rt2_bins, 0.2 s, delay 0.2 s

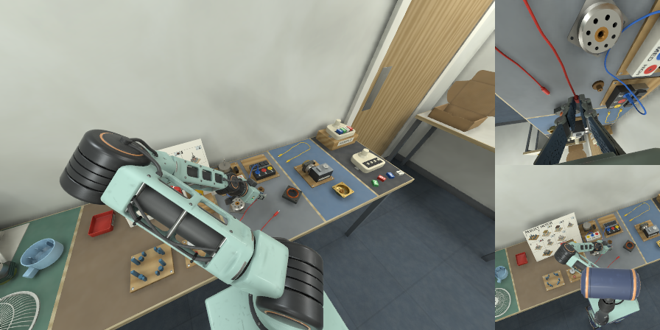R 410 -158 83, 16 -61 -78, 97 25 0, 10. Base. Camera -5 102 759, 65 -30 -70, -41 -91 0

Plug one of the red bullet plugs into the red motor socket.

0 150 132 150 178 136 109 254 128 128 128
